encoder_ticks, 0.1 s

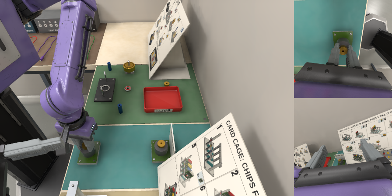R joints 153 100 25 135 46 14 45, 522 -226 1109, 83 55 -8, 52 -81 -26, 94. L joints 116 -1 54 99 99 62 -19, 401 -52 858, 0 0 -100, -100 -10 0, 23. Torso joints 730. Base. Camera 679 -286 1380, -21 66 -72, 96 29 -2
3793,3190,2337,3585,2567,2203,2558,94,3368,2037,2659,3173,3172,2757,1835,23,730,0,0,2048

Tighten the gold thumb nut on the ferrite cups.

3790,3189,2342,3585,2571,2203,2555,94,3358,2042,2669,3168,3159,2775,1417,13,729,0,0,2048
